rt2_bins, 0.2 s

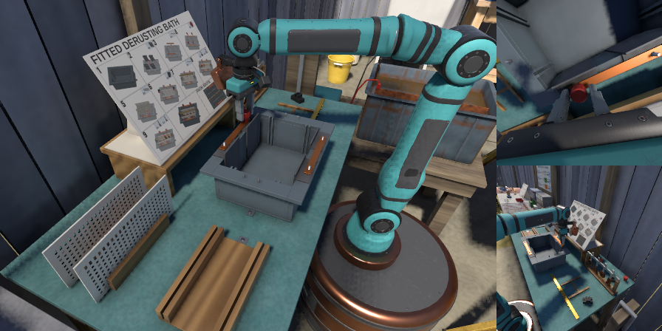R 512 218 155, 0 -1 -100, 12 99 -1, 37. Base. Camera 84 910 639, 39 -65 -65, -86 -52 0

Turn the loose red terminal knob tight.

0 128 128 129 128 128 211 170 128 128 128
